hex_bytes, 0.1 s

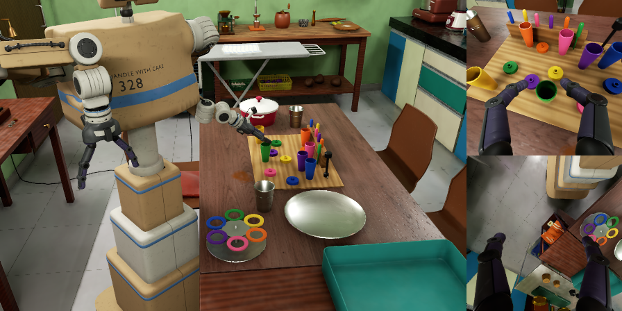R -323 521 883, 0 100 0, 74 0 68, 126, tips 0 -74 146, 0 74 147. L 118 762 1559, 74 62 28, 35 1 -94, 54, tips 0 36 146, 0 -35 147. Base. Camera 882, -1 48 88, 100 2 0

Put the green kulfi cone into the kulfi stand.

8008008008008008000008008008008008008007C480D82C800800800922800800800800800800800800800
